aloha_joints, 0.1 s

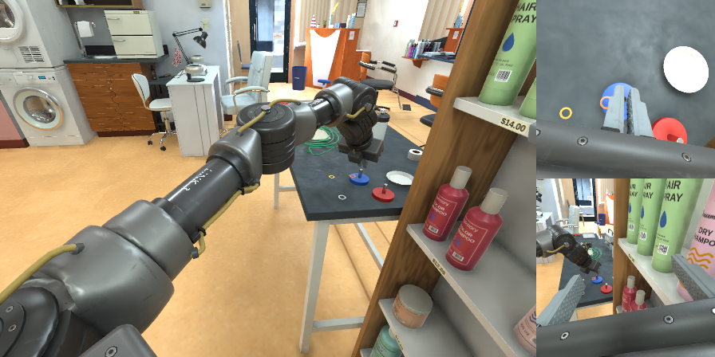R joints 143 24 -94 138 -71 -41 -9, 498 -51 360, 90 44 -7, 44 -85 28, 110. L joints 100 14 -95 33 -61 -6 -70, 840 276 66, 61 1 -79, 3 -100 0, 6. Torso joints 539. Camera 119 57 438, 66 54 -53, 64 -77 0
[1.737, 0.252, -1.656, 0.582, -1.062, -0.106, -1.223, 0.05, 2.497, 0.416, -1.649, 2.402, -1.236, -0.722, -0.159, 1.00, 0.539]

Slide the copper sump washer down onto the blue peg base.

[1.735, 0.287, -1.647, 0.638, -1.045, -0.107, -1.237, 0.25, 2.498, 0.414, -1.649, 2.401, -1.237, -0.722, -0.157, 1.00, 0.539]
